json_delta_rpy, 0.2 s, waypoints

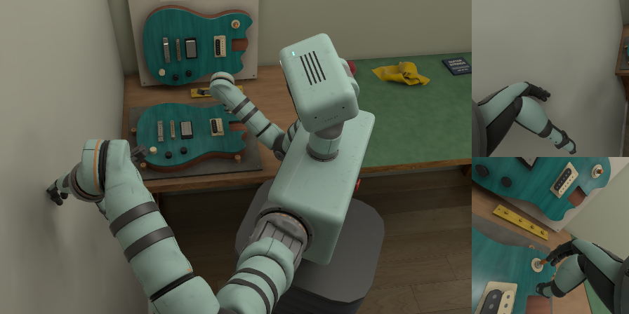R 401 -444 89, 0 0 -100, 1 -100 0, 42, tips 8 12 104, 18 66 105, 3 66 106. L 347 344 544, 0 0 -100, -100 0 0, 81, tips 13 10 103, 18 -89 104, 4 -90 105. Base. Camera -67 665 1223, 24 -60 -76, -92 -39 2

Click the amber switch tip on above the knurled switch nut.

{"right": {"position": {"x": -0.1, "y": 1.3, "z": -3.9}, "thumb": {"thumb_x": 0.0, "thumb_y": 0.2, "thumb_z": 0.0}, "index": {"index_x": 0.0, "index_y": -0.4, "index_z": 0.0}, "middle": {"middle_x": 0.1, "middle_y": -0.4, "middle_z": 0.0}}, "left": {"position": {"x": -0.7, "y": 0.6, "z": 0.0}, "rotation": {"roll": 0.1, "pitch": -0.1, "yaw": 0.0}, "middle": {"middle_x": -0.2, "middle_y": 0.1, "middle_z": -0.3}}, "base": {"forward": 0.2, "left": 0.0, "turn_left": 0.0}}
